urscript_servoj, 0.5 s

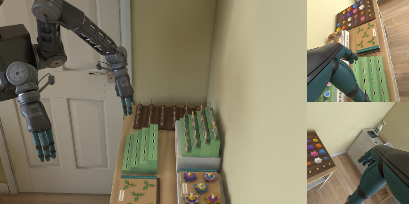R joints 99 6 -76 74 -120 91 -116, 611 69 463, 0 0 -100, 100 0 0, 96, tips 15 -12 123, 21 106 124, 4 106 125, -13 107 122. L joints 149 -10 121 140 82 45 56, 269 474 304, -27 12 -95, -96 5 28, 96, tips 15 12 123, 24 -105 124, 6 -106 125, -10 -40 66. Torso joints 506. Base. Camera 1518 -62 1151, -74 41 -53, 48 88 1
servoj([1.7251, 0.1007, -1.3322, 1.2861, -2.0900, 1.5947, -2.0220]) # right
rq_move(0) # right
set_thumb([0.015, -0.012, 0.123]) # right
set_index([0.021, 0.106, 0.124]) # right
set_middle([0.004, 0.106, 0.125]) # right
set_ring([-0.013, 0.107, 0.122]) # right
servoj([2.5941, -0.1701, 2.1164, 2.4472, 1.4280, 0.7817, 0.9781]) # left
rq_move(0) # left
set_thumb([0.015, 0.012, 0.123]) # left
set_index([0.024, -0.105, 0.124]) # left
set_middle([0.006, -0.106, 0.125]) # left
set_ring([-0.010, -0.040, 0.066]) # left
set_torso([0.506])
set_base([0.000, 0.000, 0.0000])

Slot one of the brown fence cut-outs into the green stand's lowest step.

servoj([1.7237, 0.1012, -1.3330, 1.2878, -2.0907, 1.5941, -2.0206]) # right
servoj([2.3202, -0.1324, 2.0617, 2.3667, 1.1758, 0.5952, 0.9484]) # left
set_index([0.023, -0.106, 0.124]) # left
set_torso([0.507])
set_base([0.000, 0.000, 0.0004])
